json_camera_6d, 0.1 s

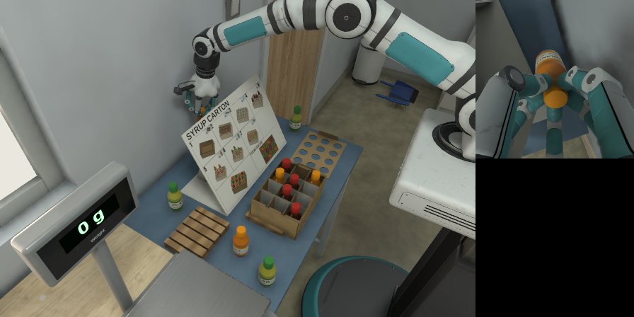R -123 -164 1153, -15 66 74, 24 -70 67, 20, tips 0 -17 146, 17 -5 146, 11 15 146, -11 14 146, -17 -5 146. Base. Camera 870, 1 -73 -69
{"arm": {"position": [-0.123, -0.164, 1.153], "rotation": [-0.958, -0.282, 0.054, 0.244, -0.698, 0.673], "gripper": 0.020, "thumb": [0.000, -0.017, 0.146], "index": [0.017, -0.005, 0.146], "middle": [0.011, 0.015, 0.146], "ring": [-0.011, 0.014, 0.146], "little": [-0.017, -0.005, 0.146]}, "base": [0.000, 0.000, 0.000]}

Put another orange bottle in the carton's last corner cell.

{"arm": {"position": [-0.122, -0.197, 1.108], "rotation": [-0.958, -0.279, 0.058, 0.244, -0.697, 0.674], "gripper": 0.005, "thumb": [0.000, 0.003, 0.133], "index": [-0.013, 0.004, 0.124], "middle": [-0.007, -0.009, 0.126], "ring": [0.008, -0.011, 0.125], "little": [0.013, 0.005, 0.124]}, "base": [0.000, 0.000, 0.000]}
